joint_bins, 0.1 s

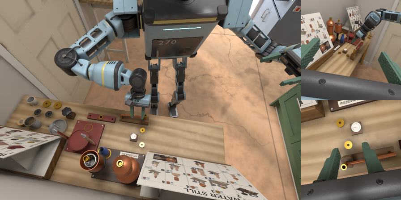R joints 99 54 -90 131 -130 88 93, 450 -234 172, 43 -11 -90, -24 -97 0, 41. L joints 45 51 14 109 -49 81 -46, 424 299 434, 16 -98 -11, -99 -16 -5, 110. Torso joints 439. Base. Camera 777 -186 900, -49 3 -87, 7 100 -1

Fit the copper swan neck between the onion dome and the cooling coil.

124 122 126 132 123 133 137 95 128 128 128 128 128 128 128 255 128 128 128 128
